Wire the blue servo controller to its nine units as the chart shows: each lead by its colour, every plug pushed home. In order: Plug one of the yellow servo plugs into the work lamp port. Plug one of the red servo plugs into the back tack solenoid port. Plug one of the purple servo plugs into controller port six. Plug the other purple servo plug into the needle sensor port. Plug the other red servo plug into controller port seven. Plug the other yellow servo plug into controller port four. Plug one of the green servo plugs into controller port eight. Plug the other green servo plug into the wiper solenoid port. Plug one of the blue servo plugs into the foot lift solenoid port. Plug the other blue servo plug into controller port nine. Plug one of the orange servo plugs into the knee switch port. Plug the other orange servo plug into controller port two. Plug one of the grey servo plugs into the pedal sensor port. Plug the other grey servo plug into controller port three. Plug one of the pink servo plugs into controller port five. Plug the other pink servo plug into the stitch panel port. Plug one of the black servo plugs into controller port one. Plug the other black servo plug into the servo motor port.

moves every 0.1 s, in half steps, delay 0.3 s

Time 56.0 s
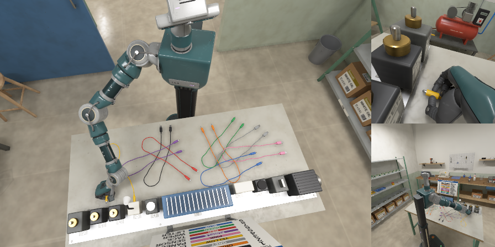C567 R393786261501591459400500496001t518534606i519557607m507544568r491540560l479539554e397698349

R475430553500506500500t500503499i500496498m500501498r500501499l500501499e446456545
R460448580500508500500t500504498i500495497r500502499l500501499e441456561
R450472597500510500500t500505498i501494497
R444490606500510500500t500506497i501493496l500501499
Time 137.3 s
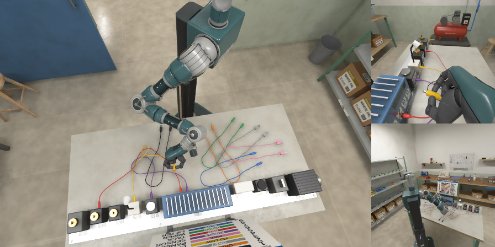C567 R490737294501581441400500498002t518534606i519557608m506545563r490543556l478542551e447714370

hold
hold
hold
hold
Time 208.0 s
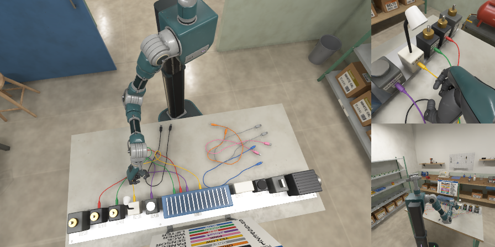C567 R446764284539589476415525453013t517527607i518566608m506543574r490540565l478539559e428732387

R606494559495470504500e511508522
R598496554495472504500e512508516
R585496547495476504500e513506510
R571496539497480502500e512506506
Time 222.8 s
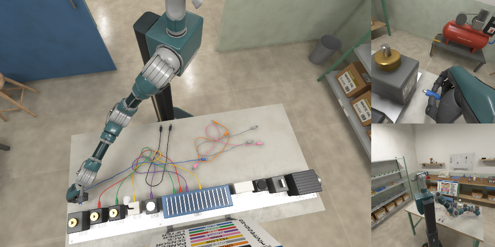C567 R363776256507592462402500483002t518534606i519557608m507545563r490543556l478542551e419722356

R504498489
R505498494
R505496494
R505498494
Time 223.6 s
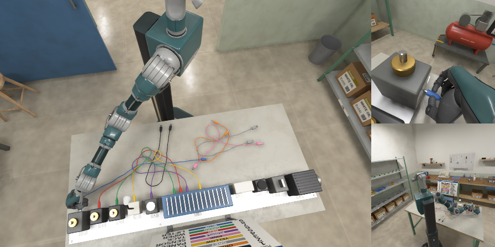C567 R364775250507592462402500481002t518534606i519557608m507545563r490543556l478542551e419720350

Rt501508496
Rt501511494i502489493
R504496499501502502500t503517490i504483489m500500501r500500501l500500501
R504494499501504502500t503520488i504481487
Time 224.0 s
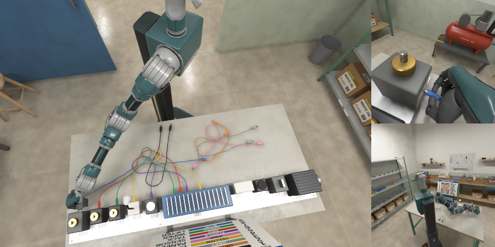C567 R364776250507592462402500481002t518534606i519557608m507545563r490543556l478542551e420720349

R504494499500504500500t503521487i505480486e497492490
R503494498500504500500m500500499r500500499e497492490
R504494495l501500499
R508494491
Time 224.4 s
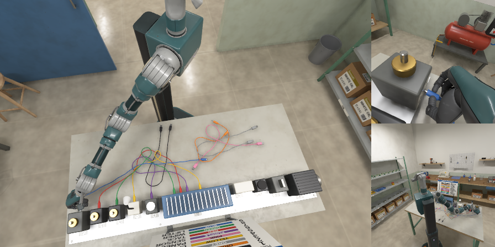C567 R364775250506592462402500483002t518534606i518557608m507545563r490543556l478542551e420720349

R509492488
R511492484
R511492482
R511492482
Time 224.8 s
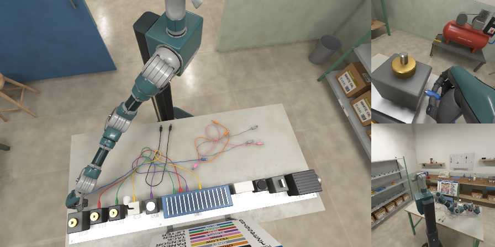C567 R364775249506592462401500485001t517535606i518557608m507545562r490543556l478542551e420720348

R512490479
R513490478
hold
R511490484
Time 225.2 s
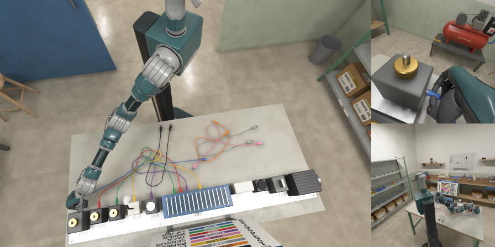C567 R365775249506593463401500485000t516536606i518557608m507545562r490543556l478542551e420719347

hold
hold
R510492490t506519488i505479484
R505494494
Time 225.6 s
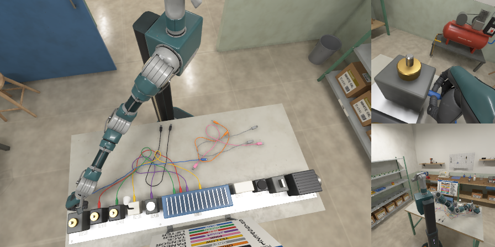C567 R365775247506593463401500485000t516536606i518557609m507545562r490543556l478542551e420719346

R503494498
R503496500t505515492i504483489
Rt501505498i501494497
Rt500499500i500501500
hold
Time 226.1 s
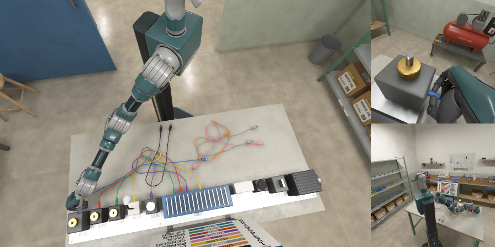C567 R365775247506593462401500485000t516536606i518557609m507545562r490543556l478542551e420719346

Rt500498500i500502500
R503500500t500497500i500502500
Rt500495501i499505499m500499502r500499501l500499501
Rt501497501m500499506r500499502l501497503
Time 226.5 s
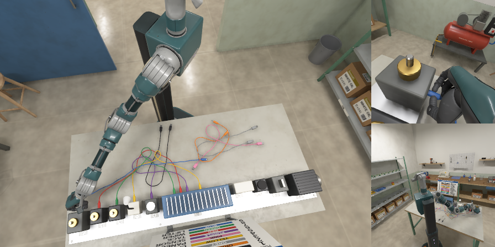C567 R365775247506592462401500484002t516535606i518559609m507545562r490543556l478542551e420719346

Ri500502499m500498507r500498506l500499504
Rt501500500m500499507r500499504l500499503
R502494503t501500500i500499500m500500506l500499505
R501478512r500498503
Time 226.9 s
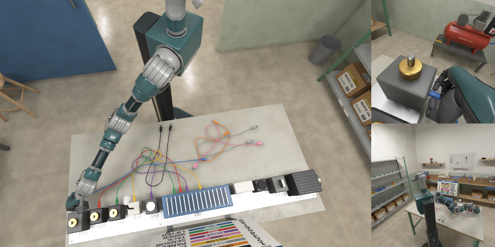C567 R365775247506592462401500484008t516531606i518564608m507544565r490542557l479540552e420719346

R502462523r500498503l500500504
R515456544502494496500r500499503l501500502
R537460557505484494500r500501503
R573472558512470489500t500501500i500499500r500501502e481502572
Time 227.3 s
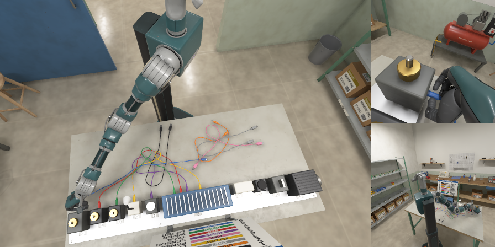C567 R365773248506592462401500484008t517531606i518564608m507543573r490540562l478539557e419719348

R609484549516460485500e484498562
R625492541518454484500t500503499i500497499e487496550
R629496539519452486500t500501500i500499500
R630498538519450488500
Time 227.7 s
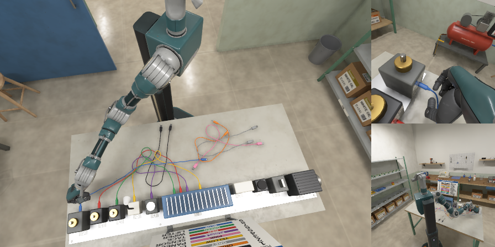C567 R372766258513593467403505474008t517531606i518563608m507543574r490540565l479539559e416721361

R631498539518450491500
R631498539515450494500
R629498539514450495500
R630498538512450496500
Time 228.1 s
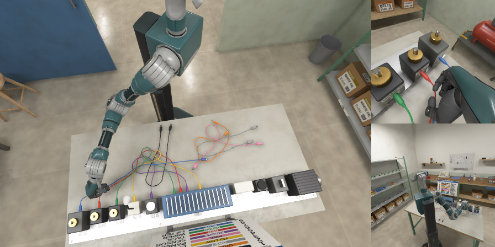C567 R398765267530595486418518446005t517533606i518562608m507543574r490540566l479539559e414720371

R631500539513452498500e493494498
R631502539512452499500
R629500539509452498500
R630500538504452499500
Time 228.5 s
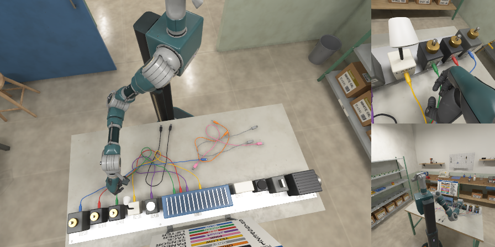C567 R425764276534594507441527424005t517532606i518562608m507543574r490540566l479539559e414720375

R631498539499454498500
R630500541496454498500
R630500541494456495500
R629500539492456493500
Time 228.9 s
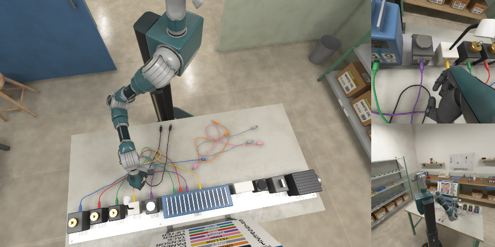C567 R451764285528593523469532410005t517532606i518562608m507543574r490540566l479539559e414720374

R629500539490456493500
R627500540488456491500
R627504540489456488500
R627510540490458487500
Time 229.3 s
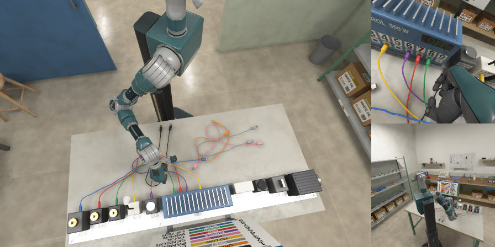C567 R477764294522594527500528404005t517532606i518562608m507543574r490540566l479539559e417723371

R626516539491458484500
R623522538488458481500
R617526537489460478500
R603528535492464479500
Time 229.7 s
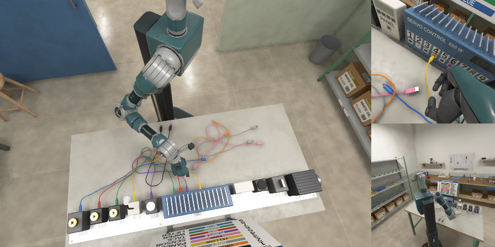C567 R503765302520594527532519407005t517532606i518562608m507543574r490540566l479539559e423727366

R589528529494468482500
R568532522496476485500
R549536516496484488500
R527534510498492491500
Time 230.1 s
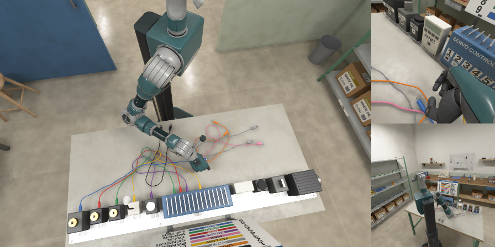C567 R528770309525593527559507420005t517532606i518562608m507543574r490540566l479539559e432731361

R509528506
R501516502500500500500
hold
hold
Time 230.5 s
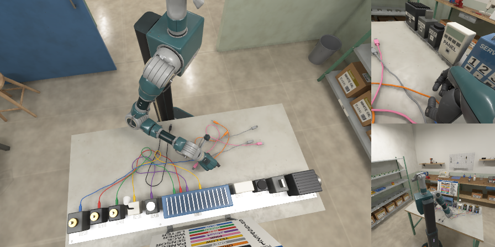C567 R539777313529591528570500429005t517532606i518562608m507543574r490540566l479539559e436733358

hold
R512508506
R523518508
R522524506
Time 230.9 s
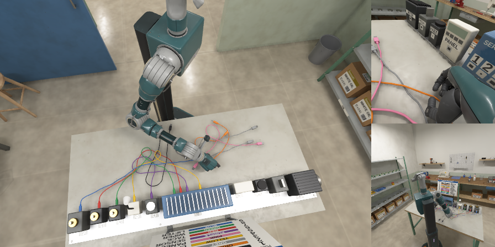C567 R539780313529591528570500429005t517532606i518562608m507543574r490540566l479539559e437734358

R510526503
R501522502
R500514503
R498508501
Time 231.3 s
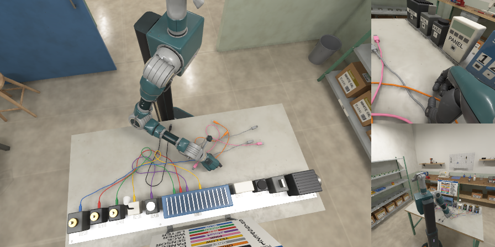C567 R543783313529591528570500429005t517532606i518562608m507543574r490540566l479539559e440735359

R500506503
R500508503500500500500
Rt500501500i500497500
Rt500504500i501495500
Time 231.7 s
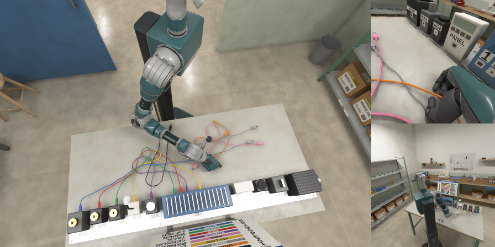C567 R543786313529591528570500429005t518532606i518562608m507543574r490540566l479539559e441735359

hold
Ri501495500
Rt499503501i500495501
hold
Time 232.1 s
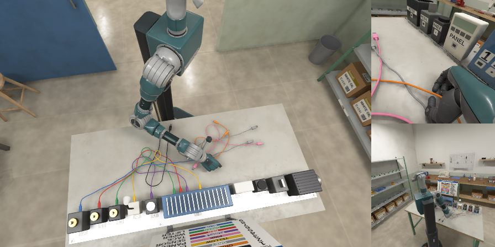C567 R543786313530591528570499429002t518534606i519558608m507543574r490540566l479539559e441735359

R500506503t499502501i500496500
Rt500503500i501495499
hold
Rt499503500i500496499
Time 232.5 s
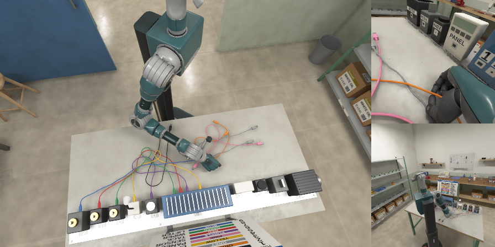C567 R543786313530591528570499429000t518537606i519553608m507543574r490540566l479539559e441735359

Rt499504500i500497499
hold
hold
Rt499504500
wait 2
Rt499504500
Ri500499499
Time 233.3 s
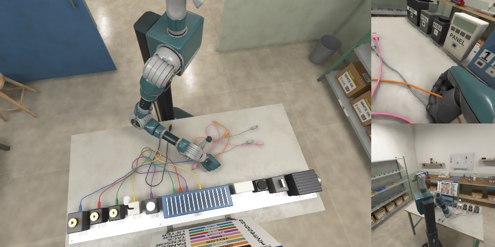C567 R543786314529591528570499429000t518539607i519550608m507543574r490540566l479539559e441735359

Rt499502500
Rt500503498i501495497
Rt500507495i502491494m500500497r500500497l500500498
Rt501511493i503489492
R500502503i502490493m500500497r500500497l501500497
R501486502t500511495m500500497r500500497l501501497
R507466502m500500497
R514444499t501511494m500500497r500500497l500500498
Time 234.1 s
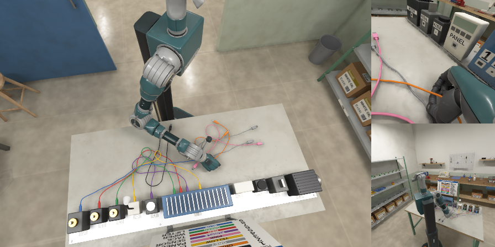C567 R543786314529591528570500429000t518539606i520549607m507544571r491540563l479539558e441735359

R523434501i502490493m500500497r499500497l500500498
R536440498m500500497l500500498
R550454497m500500497r500501498l500501498
R562480496m500500497
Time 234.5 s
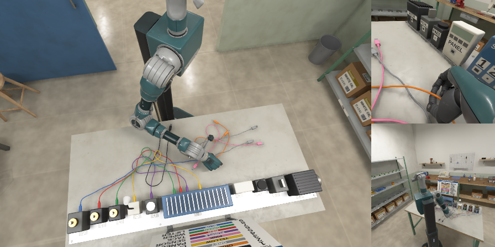C567 R545778313529591528570500428000t518539606i520549607m507544567r491540560l479539554e441735358

R568504494m500501498r500501499l500501499
R564526495r499501499l500501499
R554540495r499501499l500501499
R537548500r500501499l500501499
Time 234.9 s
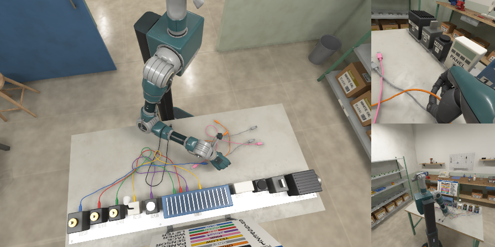C567 R555771312529591528570500429000t518539606i520549607m507544564r491541557l479540552e450737354

R523546501r500502499
R510538503
R501526502
R498514501t500506496i501496496m500500502r500499502l500499501
